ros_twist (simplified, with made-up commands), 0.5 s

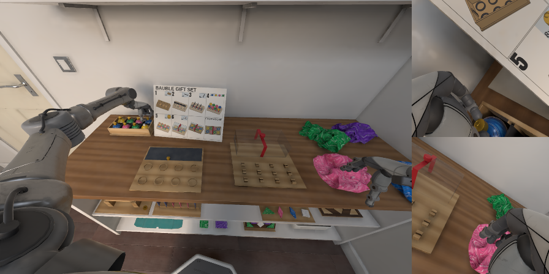R 478 -400 959, 0 0 -100, 100 0 0, 104, tips 9 -10 133, 25 112 135, 6 113 135, -11 113 131. L 764 569 858, 0 0 -100, -96 29 0, 8, tips 17 -35 122, 18 -69 123, 7 -49 68, -11 -46 60. Base. Head 14 42. Camera 136 20 1373, 72 18 -67, 24 -97 0

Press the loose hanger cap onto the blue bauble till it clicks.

right_twist: {linear: {x: 0.000, y: 0.000, z: 0.000}, angular: {x: 0.00, y: 0.00, z: 0.00}}
right_gripper: {position: 0.104}
right_thumb: {thumb_x: 0.000, thumb_y: 0.000, thumb_z: 0.000}
right_index: {index_x: 0.000, index_y: 0.000, index_z: 0.000}
right_middle: {middle_x: 0.000, middle_y: 0.000, middle_z: 0.000}
right_ring: {ring_x: 0.000, ring_y: 0.000, ring_z: 0.000}
left_twist: {linear: {x: 0.003, y: -0.001, z: 0.025}, angular: {x: -0.02, y: 0.00, z: 0.00}}
left_gripper: {position: 0.001}
left_thumb: {thumb_x: 0.001, thumb_y: -0.010, thumb_z: 0.000}
left_index: {index_x: 0.000, index_y: 0.008, index_z: 0.002}
left_middle: {middle_x: 0.000, middle_y: 0.004, middle_z: 0.026}
left_ring: {ring_x: 0.000, ring_y: 0.004, ring_z: 0.021}
cmd_vel: {linear: {x: 0.000, y: 0.000}, angular: {z: 0.000}}
head: {pan: 0.00, tilt: 0.00}
